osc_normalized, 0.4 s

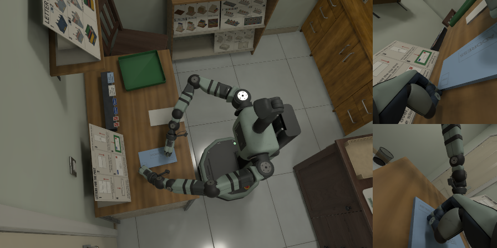R 532 -23 837, 15 32 -93, 39 85 35, 0, tips 18 36 68, 15 38 104, 5 36 63, -8 33 56. L 700 41 830, 20 -22 -96, -61 74 -29, 0, tips 18 -37 68, 14 -41 105, 5 -37 63, -8 -34 55. Base. Camera 645 454 2589, -14 -35 -93, -98 20 7

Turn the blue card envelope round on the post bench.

[-0.002, 0.016, 0.027, 0.000, 0.000, 0.000, 1.00, 0.000, 0.000, 0.000, -0.001, 0.014, 0.002, 0.000, 0.000, 0.000, 0.000, 0.000, 0.000, 0.014, 0.053, 0.137, 0.000, 0.003, 0.006, 1.00, 0.000, 0.000, 0.000, 0.003, 0.011, -0.003, 0.000, 0.000, 0.000, 0.000, 0.000, 0.000, 0.000, 0.000, 0.000]
